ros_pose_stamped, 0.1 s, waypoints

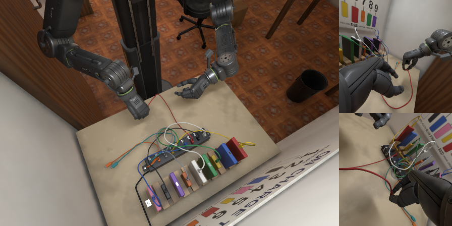R 362 -256 111, -9 -10 -99, 96 26 -11, 0, tips 12 31 104, 13 50 106, 5 38 53, -9 36 47, -18 35 42. L 378 -91 165, -64 -58 -50, -66 75 -2, 12, tips 12 -22 104, 13 -57 105, 5 -37 62, -8 -34 55, -18 -33 50. Base. Camera 671 -340 759, -35 25 -90, 57 82 1
right_pose: {position: {x: 0.3625, y: -0.2562, z: 0.1107}, orientation: {x: -0.604, y: -0.794, z: 0.065, w: 0.005}}
right_gripper: {position: 0.0000}
right_thumb: {thumb_x: 0.0120, thumb_y: 0.0314, thumb_z: 0.1039}
right_index: {index_x: 0.0131, index_y: 0.0500, index_z: 0.1057}
right_middle: {middle_x: 0.0051, middle_y: 0.0379, middle_z: 0.0528}
right_ring: {ring_x: -0.0088, ring_y: 0.0361, ring_z: 0.0472}
right_little: {little_x: -0.0184, little_y: 0.0349, little_z: 0.0424}
left_pose: {position: {x: 0.3780, y: -0.0910, z: 0.1652}, orientation: {x: 0.301, y: -0.812, z: 0.187, w: 0.464}}
left_gripper: {position: 0.0119}
left_thumb: {thumb_x: 0.0122, thumb_y: -0.0221, thumb_z: 0.1045}
left_index: {index_x: 0.0129, index_y: -0.0567, index_z: 0.1054}
left_middle: {middle_x: 0.0051, middle_y: -0.0366, middle_z: 0.0623}
left_ring: {ring_x: -0.0079, ring_y: -0.0335, ring_z: 0.0552}
left_little: {little_x: -0.0175, little_y: -0.0332, little_z: 0.0502}
base: {forward: 0.0000, left: 0.0000, turn_left: 0.000}

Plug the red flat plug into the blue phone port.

right_pose: {position: {x: 0.3644, y: -0.2140, z: 0.1247}, orientation: {x: -0.543, y: -0.836, z: -0.027, w: 0.076}}
right_thumb: {thumb_x: 0.0152, thumb_y: 0.0520, thumb_z: 0.0950}
right_index: {index_x: 0.0170, index_y: 0.0295, index_z: 0.0969}
right_middle: {middle_x: 0.0050, middle_y: 0.0374, middle_z: 0.0529}
right_ring: {ring_x: -0.0090, ring_y: 0.0364, ring_z: 0.0471}
right_little: {little_x: -0.0178, little_y: 0.0341, little_z: 0.0432}
left_pose: {position: {x: 0.3785, y: -0.0912, z: 0.1648}, orientation: {x: 0.308, y: -0.809, z: 0.185, w: 0.465}}
left_gripper: {position: 0.0118}
left_thumb: {thumb_x: 0.0124, thumb_y: -0.0226, thumb_z: 0.1044}
left_index: {index_x: 0.0119, index_y: -0.0566, index_z: 0.1054}
left_middle: {middle_x: 0.0057, middle_y: -0.0370, middle_z: 0.0609}
left_little: {little_x: -0.0173, little_y: -0.0332, little_z: 0.0503}
base: {forward: 0.0000, left: -0.0001, turn_left: 0.000}
